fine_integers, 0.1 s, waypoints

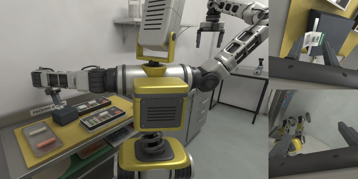R 301 -356 481, 0 0 -100, 0 -100 0, 110. L 373 562 110, -21 -27 -94, -59 -74 34, 43. Base. Camera -533 111 537, 94 -6 -35, -6 -100 0
30084,-35602,48128,31415,5,4,11000,37288,56198,10984,26545,-9258,-1596,4329,0,0,0

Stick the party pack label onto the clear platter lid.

30001,-35668,48177,31415,5,3,11000,37196,56183,11169,26535,-9252,-1595,4328,0,0,-6
